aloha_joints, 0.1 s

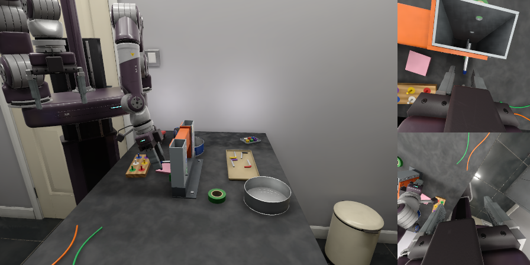R joints -16 -3 13 121 0 50 16, 332 -112 369, 0 0 -100, 0 -100 0, 94. L joints -23 3 76 87 -66 19 136, 358 138 121, 21 24 -95, 76 -65 0, 40. Torso joints 810. Base. Camera 1036 -152 501, -78 53 -35, 57 83 -1
[-0.394, 0.059, 1.325, 1.510, -1.149, 0.339, 2.373, 0.43, -0.277, -0.048, 0.220, 2.105, 0.000, 0.865, 0.277, 1.00, 0.810, 0.000, 0.000, 0.000]

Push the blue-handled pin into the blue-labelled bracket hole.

[-0.393, 0.058, 1.323, 1.513, -1.148, 0.338, 2.371, 0.00, -0.277, -0.048, 0.220, 2.105, 0.000, 0.865, 0.277, 1.00, 0.810, 0.000, 0.000, 0.000]
